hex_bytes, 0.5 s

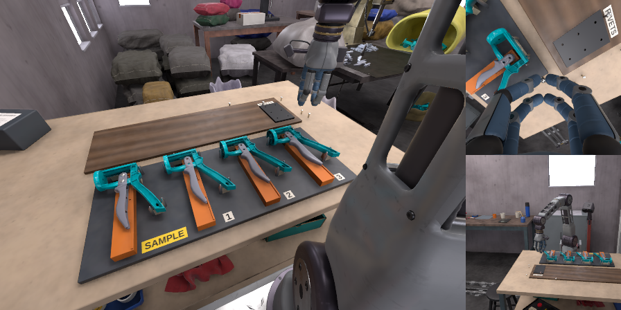R 215 244 502, 0 100 1, 18 -1 98, 6, tips 18 -11 147, 18 11 147, -18 8 146, -18 -8 146. Base. Head -22 42. Camera 359, 0 68 74, 100 0 0

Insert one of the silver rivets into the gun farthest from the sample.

8A65747FC8027FF359FFF800800800800800800800800800800800800800800800800800
